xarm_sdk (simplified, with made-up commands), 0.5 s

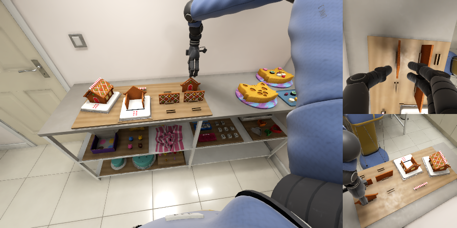R 906 -381 174, -5 0 -100, -99 13 5, 38, tips 0 -31 176, 15 29 178, -15 30 178. Base. Camera 136 -27 614, 68 -18 -72, -26 -97 0
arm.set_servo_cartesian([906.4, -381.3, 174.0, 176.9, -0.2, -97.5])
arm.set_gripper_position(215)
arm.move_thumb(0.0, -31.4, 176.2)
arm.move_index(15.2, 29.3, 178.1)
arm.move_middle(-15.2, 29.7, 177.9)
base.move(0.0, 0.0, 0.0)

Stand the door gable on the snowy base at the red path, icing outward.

arm.set_servo_cartesian([908.9, -382.2, 105.0, 177.4, 0.2, -98.0])
arm.set_gripper_position(120)
arm.move_thumb(0.0, -23.3, 176.1)
arm.move_index(15.2, 19.4, 178.1)
arm.move_middle(-15.2, 20.3, 177.9)
